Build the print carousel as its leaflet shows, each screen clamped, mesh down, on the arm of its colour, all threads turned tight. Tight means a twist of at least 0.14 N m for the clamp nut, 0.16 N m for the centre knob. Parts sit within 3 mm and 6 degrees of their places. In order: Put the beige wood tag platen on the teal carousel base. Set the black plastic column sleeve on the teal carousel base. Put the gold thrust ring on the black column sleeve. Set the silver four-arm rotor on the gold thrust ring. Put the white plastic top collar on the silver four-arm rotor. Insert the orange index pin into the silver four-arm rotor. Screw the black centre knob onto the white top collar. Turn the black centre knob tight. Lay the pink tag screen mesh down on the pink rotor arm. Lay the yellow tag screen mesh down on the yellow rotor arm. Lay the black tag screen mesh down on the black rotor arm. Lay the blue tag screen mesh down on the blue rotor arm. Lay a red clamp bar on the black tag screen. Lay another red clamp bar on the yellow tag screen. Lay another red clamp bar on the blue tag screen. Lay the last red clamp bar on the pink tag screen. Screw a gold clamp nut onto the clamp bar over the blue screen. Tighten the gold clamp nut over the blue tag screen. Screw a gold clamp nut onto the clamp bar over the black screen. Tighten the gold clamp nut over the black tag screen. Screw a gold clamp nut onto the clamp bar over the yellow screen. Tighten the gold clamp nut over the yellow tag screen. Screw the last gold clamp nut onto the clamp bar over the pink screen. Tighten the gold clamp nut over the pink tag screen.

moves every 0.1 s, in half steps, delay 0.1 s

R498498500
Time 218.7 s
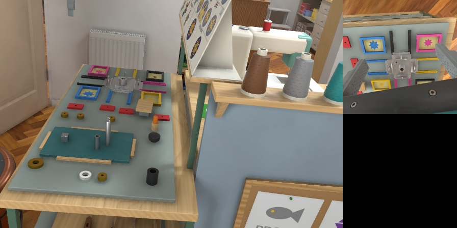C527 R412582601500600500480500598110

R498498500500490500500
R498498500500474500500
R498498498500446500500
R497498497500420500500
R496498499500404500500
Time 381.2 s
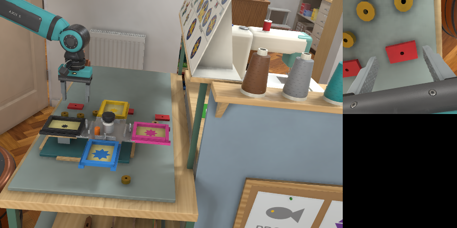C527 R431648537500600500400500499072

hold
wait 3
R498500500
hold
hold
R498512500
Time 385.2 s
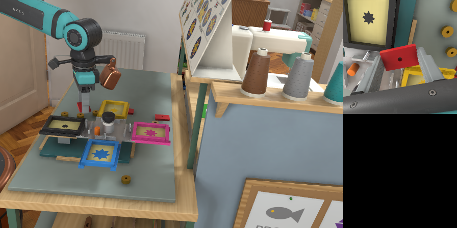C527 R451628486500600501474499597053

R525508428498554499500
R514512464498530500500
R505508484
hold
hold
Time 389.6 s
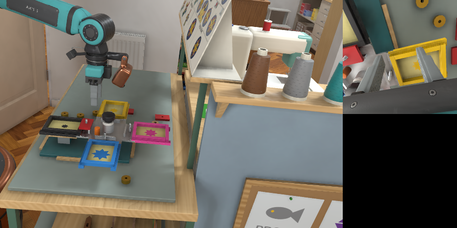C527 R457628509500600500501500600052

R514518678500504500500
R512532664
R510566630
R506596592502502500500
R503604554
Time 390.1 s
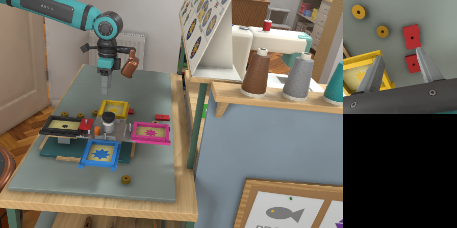C527 R460636537500600499503501600052

R501590526
R498558512
hold
hold
hold
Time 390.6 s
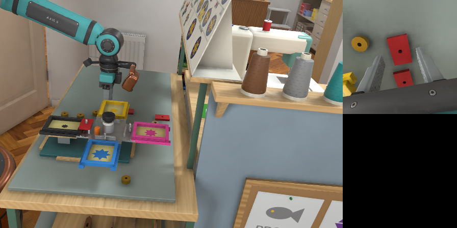C527 R460648541500600500503500600052

R498498500
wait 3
R498510500
R498522500
R498532500
R498530502
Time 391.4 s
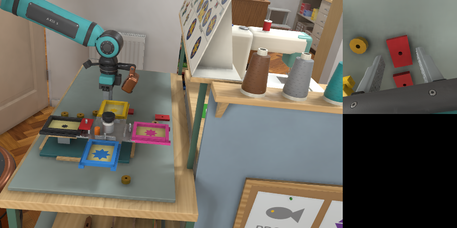C527 R460651541499600500503500600052

R498520502
hold
R498504500
R498500500
R498498500500500498460
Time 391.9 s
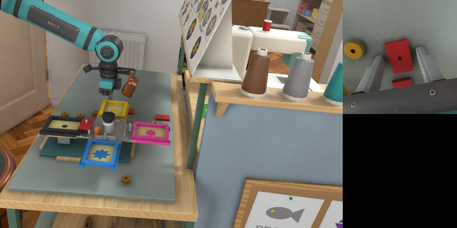C527 R460654541500600500503500600052

R498498500500500498460
R498498500500500498460
R498498500500500500490
R498498500500500500490
R498498502500500500490
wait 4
R500472498
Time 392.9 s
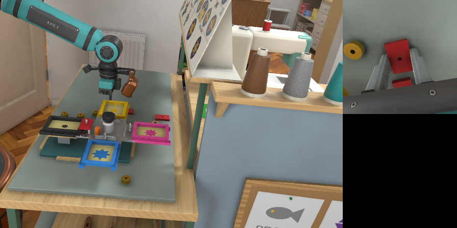C527 R460654541500600500503500600033

R500446492
R503406478
R505384462500498500500
R510386444
R516408425
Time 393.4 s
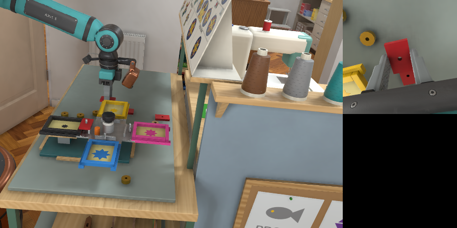C527 R461639536500600500503500600033

R521434397500498500500
R527454369500496500500
R531462349
R531468341498496500500
R530474350498496500500
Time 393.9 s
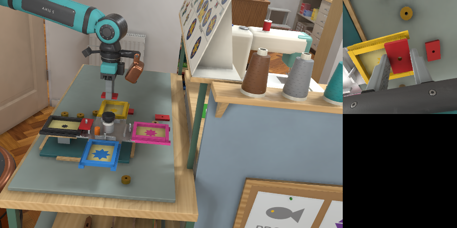C527 R466629513500600501501499600033

R527482366498496500500
R520496400
R512508434
R506512466498498500500
hold
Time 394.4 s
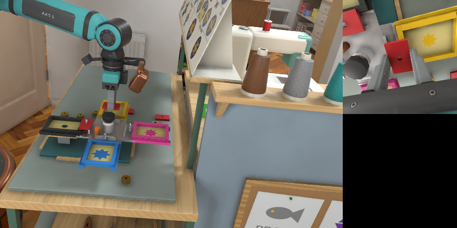C527 R470629494500600500499500600033

hold
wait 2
R496498502
R496500502
R496502500
R496506500
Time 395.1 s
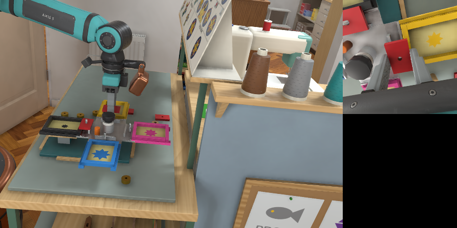C527 R470630493500600500498500600033

R498510500
R498512502
R498512502
R498512502
R498512502
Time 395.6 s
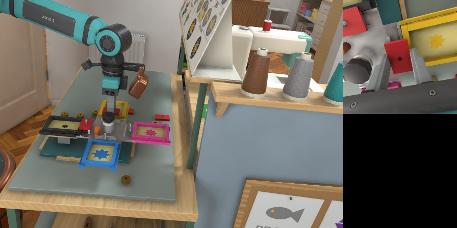C527 R470633493500600500498500600033

R498512502
R498512502
R498512502
R498510502
hold
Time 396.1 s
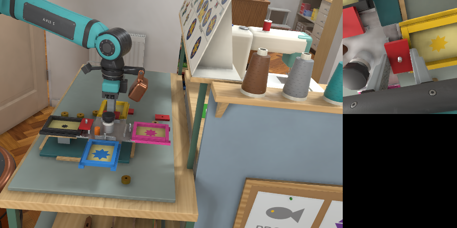C527 R470635493500600500498500600033

hold
R496500500
hold
hold
R498498502
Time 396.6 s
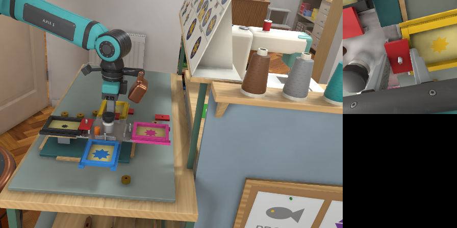C527 R470636493500600500498500600033

R498498502500500500511
hold
hold
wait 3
R498470502
R498442502
